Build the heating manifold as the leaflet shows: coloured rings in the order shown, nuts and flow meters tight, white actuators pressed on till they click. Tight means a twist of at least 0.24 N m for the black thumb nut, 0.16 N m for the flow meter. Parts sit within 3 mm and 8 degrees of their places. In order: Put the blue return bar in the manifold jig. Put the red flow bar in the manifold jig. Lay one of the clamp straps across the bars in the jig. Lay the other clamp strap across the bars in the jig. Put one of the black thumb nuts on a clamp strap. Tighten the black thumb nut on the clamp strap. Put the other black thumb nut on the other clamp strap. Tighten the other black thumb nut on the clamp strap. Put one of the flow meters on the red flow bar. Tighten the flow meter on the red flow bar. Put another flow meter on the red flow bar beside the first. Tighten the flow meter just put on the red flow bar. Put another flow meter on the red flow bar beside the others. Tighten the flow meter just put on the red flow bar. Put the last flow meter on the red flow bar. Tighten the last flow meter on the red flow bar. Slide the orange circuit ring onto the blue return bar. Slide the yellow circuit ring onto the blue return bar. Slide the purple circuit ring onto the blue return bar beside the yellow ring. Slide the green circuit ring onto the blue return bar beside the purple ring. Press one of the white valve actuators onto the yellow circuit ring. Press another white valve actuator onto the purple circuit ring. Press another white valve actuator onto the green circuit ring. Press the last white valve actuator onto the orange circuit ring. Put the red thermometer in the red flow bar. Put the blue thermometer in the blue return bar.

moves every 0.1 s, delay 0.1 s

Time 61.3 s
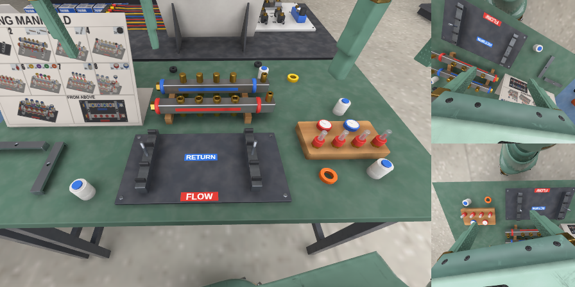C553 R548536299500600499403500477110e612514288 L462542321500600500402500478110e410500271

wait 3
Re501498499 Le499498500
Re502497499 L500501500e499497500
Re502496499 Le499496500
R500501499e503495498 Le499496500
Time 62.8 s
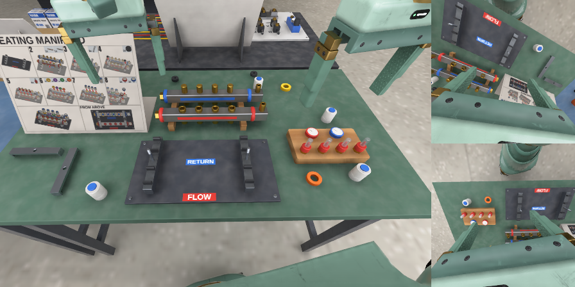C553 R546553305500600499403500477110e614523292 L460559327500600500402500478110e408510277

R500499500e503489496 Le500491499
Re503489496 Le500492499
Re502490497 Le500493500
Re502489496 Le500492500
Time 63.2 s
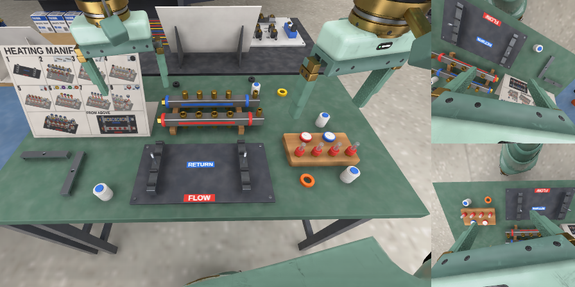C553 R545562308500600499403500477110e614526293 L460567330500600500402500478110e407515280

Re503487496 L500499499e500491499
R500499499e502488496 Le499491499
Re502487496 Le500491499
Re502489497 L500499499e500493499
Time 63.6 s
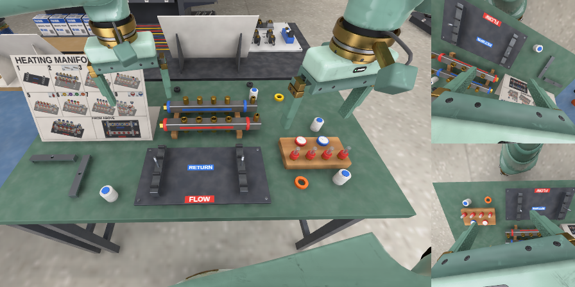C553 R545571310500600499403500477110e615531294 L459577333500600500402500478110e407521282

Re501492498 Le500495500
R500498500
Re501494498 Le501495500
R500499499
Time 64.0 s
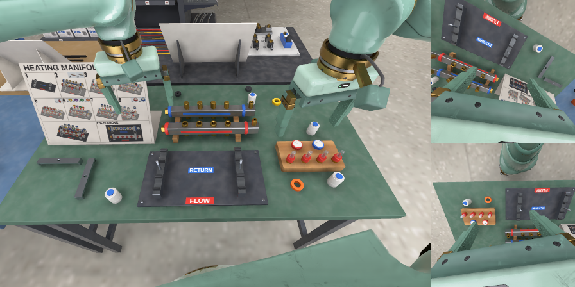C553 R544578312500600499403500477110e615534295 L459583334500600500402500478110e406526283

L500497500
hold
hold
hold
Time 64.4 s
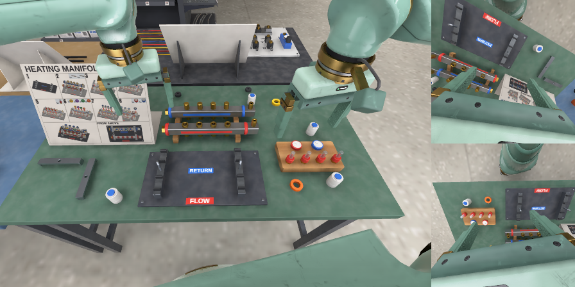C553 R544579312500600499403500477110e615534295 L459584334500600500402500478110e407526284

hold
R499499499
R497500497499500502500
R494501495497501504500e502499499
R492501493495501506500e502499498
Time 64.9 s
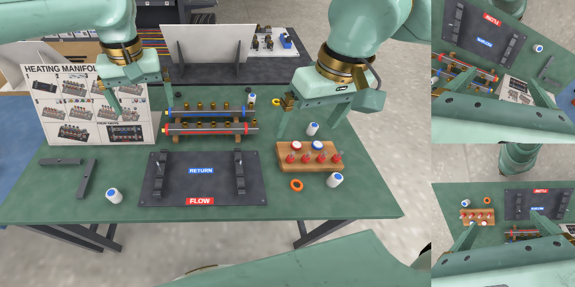C553 R544579311498600498403497477110e615534295 L459584334500600500402500478110e407526283

R489501491494502507500e503501498
R485502489492503509500e502502499
R481500488491504512500e503503497
R478497486489506514500e503504497
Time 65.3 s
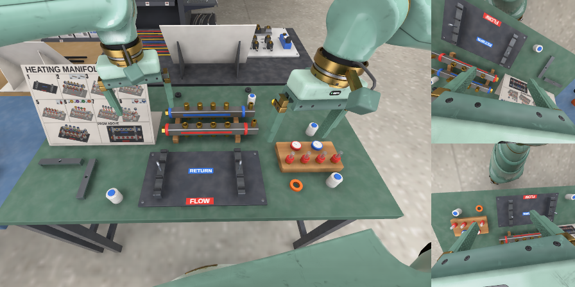C553 R538580308486598489403484482110e615535294 L459585335500600500402500478110e407526284

R475495484487508516500e504504496
R472491483485509517500e505505496
R469486484483512519500e505505495
R466481486480515521500e506505494
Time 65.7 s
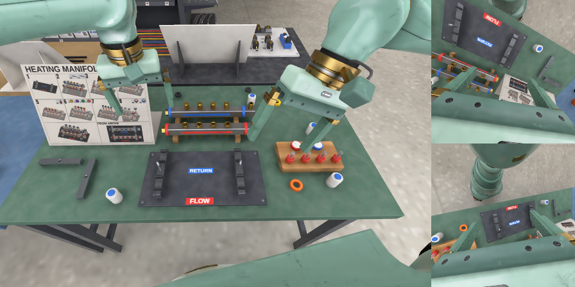C553 R527577301462589473408460499110e617536293 L459585334500600500402500478110e407526284

R465475490477518522500e505504494
R466469496474521522500e505505494
R467463505472524522500e507506493 L500500500
R470460514470527522500e506508493
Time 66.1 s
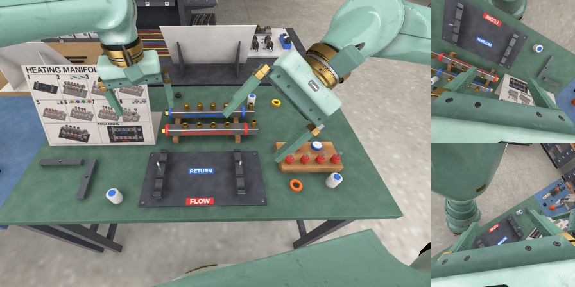C553 R512566299429560463429442540110e618539291 L459585335500600500402500478110e407526284

R475458526467530521500e507506492
R482459538464533521500e505505492
R490464549462534519500e506506492
R499472560459535518500e507505492
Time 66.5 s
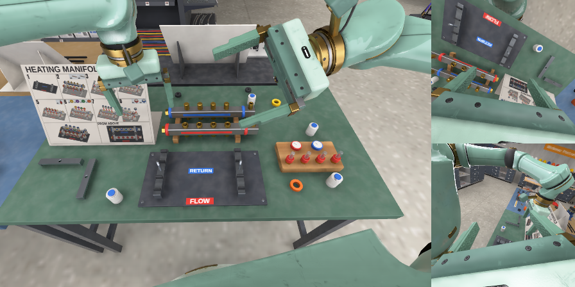C553 R503549311404520482475460588110e620541289 L459585335500600500402500478110e407526284

R510483568458537517500e507505491
R521497572457538515500e506506491
R531511571456538514500
R539526566456538512500
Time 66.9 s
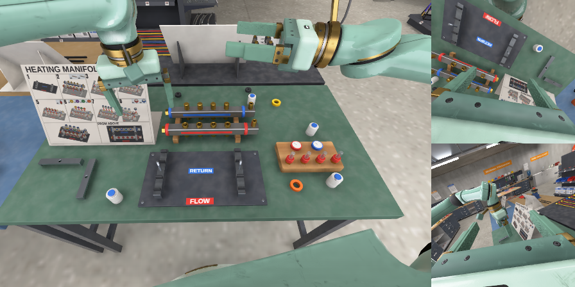C553 R508545340404501530529521593110e623542285 L459585335500600500402500478110e407526284

R546539558455538510500e505504492
R552551547455538508500
R555561533456536506500
R557565518458535504500
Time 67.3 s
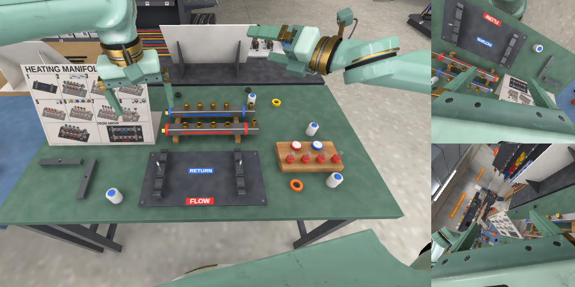C553 R528563363431523569559573535110e625544282 L459585335500600500402500478110e407526284

R556567503459533502500
R553564490461531500500
R550561478462529498500
R545555469465526497500
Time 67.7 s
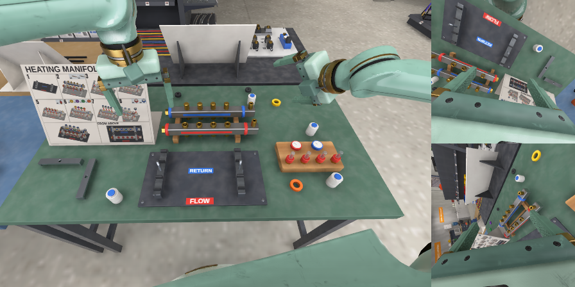C553 R551591363464563568556573461110e627544279 L459585335500600500402500478110e406526284

R539547464468523496500
R535540460469520496500
R530532458472517495500
R526525459475515495500
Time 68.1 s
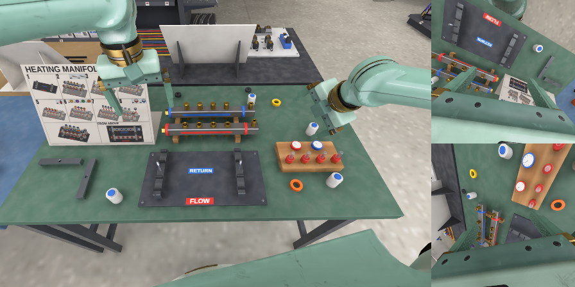C553 R567610347485590541539543418110e628545276 L459585335500600500402500478110e407526284

R522519461478513495500
R518514465481510496500
R514510470483508496500
R511506475486506497500
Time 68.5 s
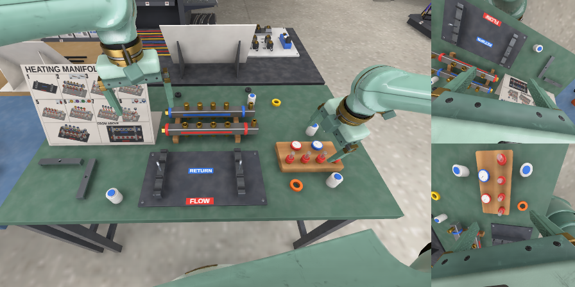C553 R576617332496599513525514404110e629545274 L459585335500600500402500478110e406526284

R507504481490504498500
R505502487493503498500
R503501493
R501500497498501499500
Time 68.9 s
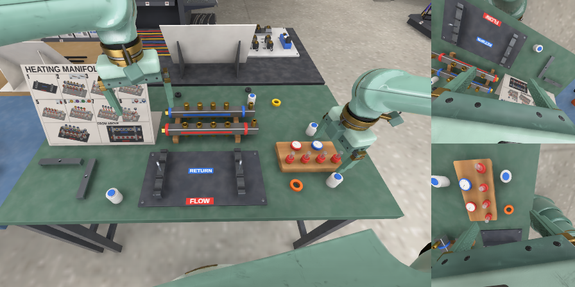C553 R579619324500600500519500402110e629545274 L459585335500600500402500478110e407526284

hold
R500500500500500500500
hold
hold
B502501501
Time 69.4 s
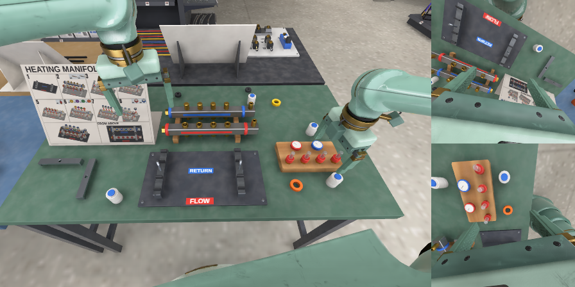C553 R579619324500600499519499402110e629545274 L459585335500600500402500478110e407526284

B507503502
B511506503
B515509503
R499499500 B520510504
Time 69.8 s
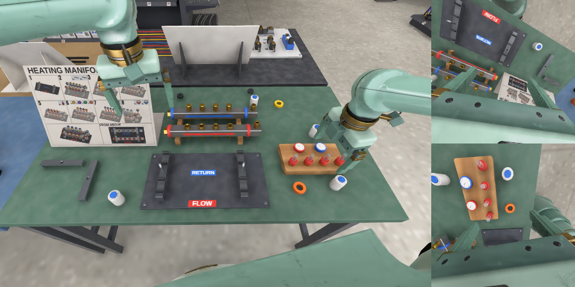C553 R579619324500600499519499402110e629545273 L459585335500600500402500478110e407526283

B523511506
B525513507
B526514507
B528515507
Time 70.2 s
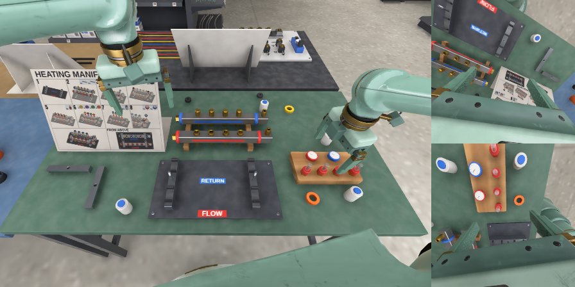C553 R579619324500600499519499402110e630545272 L458585335500600500402500478110e407526283

B528515506
B526514506
B524513506
B522512506
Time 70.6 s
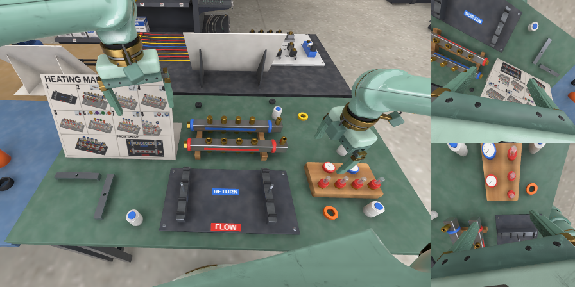C553 R579619324500600499519499402110e630545272 L459585334500600500402500478110e408526282

B519510505
B514507504
B510505502
hold
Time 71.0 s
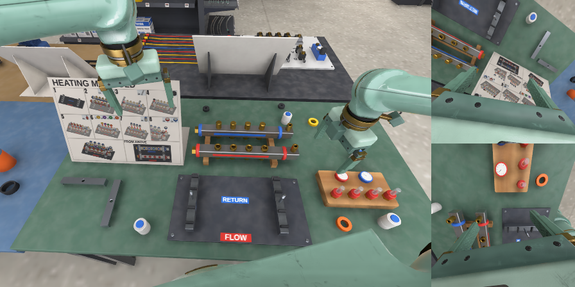C553 R579619324500600499519499402110e630545273 L459585334500600500402500478110e407526283

hold
hold
hold
hold
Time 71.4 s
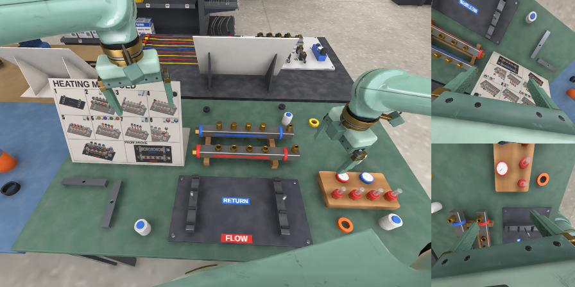C553 R579619324500600499519499402110e629545274 L459585335500600500402500478110e406526284

R487501512500502500460
R474502524500503500460
R465502532500504500460
R461502537500505500480
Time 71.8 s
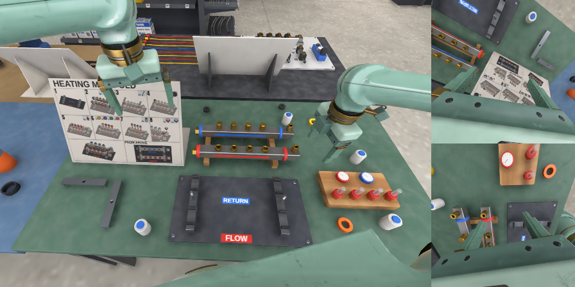C553 R572620331500600499516499401070e625546281 L459585335500600500402500478110e406526284

R459502538501505500500
R460503537501505500500
R460503537501505500500
R460502538501505500500
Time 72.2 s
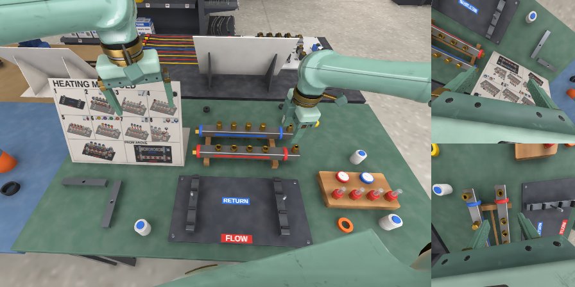C553 R555621347500600499508499400060e611550298 L459585335500600500402500478110e407526284

R460502538502505500500e454502530
R459503538502505500500
R460505538502505500500
R463509535501504500500
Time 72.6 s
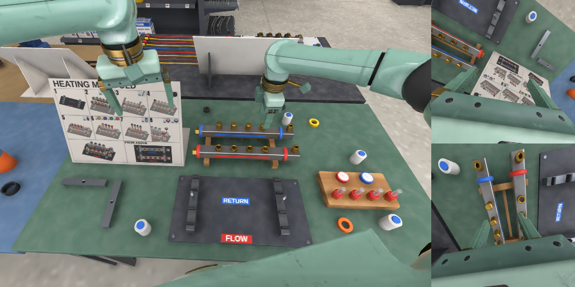C553 R537623363500600499501499400060e591551312 L459585335500600500402500478110e407526284

R475517524501504500500
R487522513502503500500
R496516506
R499508503
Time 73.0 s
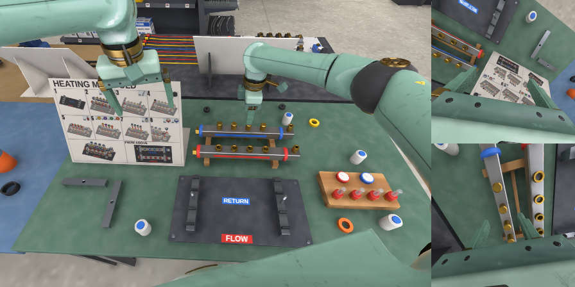C553 R528631371501600499496499400060e573556316 L459585335500600500402500478110e407526284

R500502501
hold
hold
hold
hold
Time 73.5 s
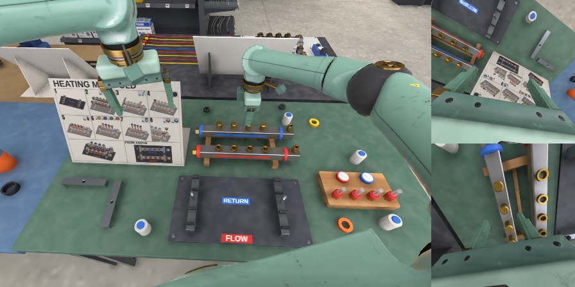C553 R528632372500600500496500400060e572558317 L459585335500600500402500478110e407526284

hold
R498511497
R497522495
R498529497
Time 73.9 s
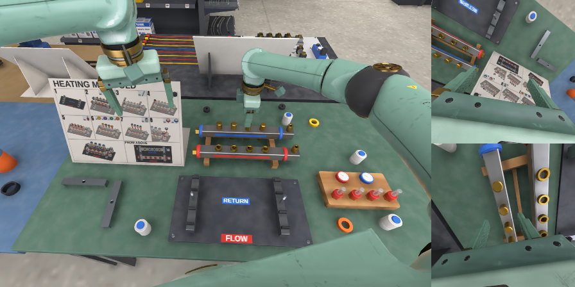C553 R527635371500600500496500400060e572559316 L459585335500600500402500478110e407526284

R499529500
R499529500
R500528500500499500500
R500523500
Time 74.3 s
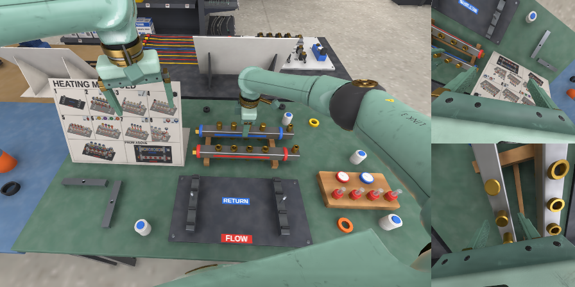C553 R527648371500600500496500400060e567566315 L459585335500600500402500478110e407526284

R500516500
R500509500
R500505499500500500460
R500501499500500500460
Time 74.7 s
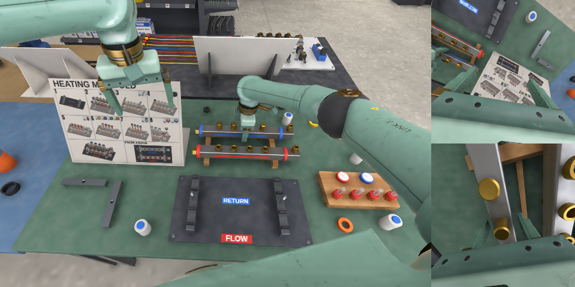C553 R527654371500600499496499400058e562570314 L459585335500600500402500478110e407526284

R500499500500500500460
R500498500500500500490
R500498500501500500490
R500498500501500500490
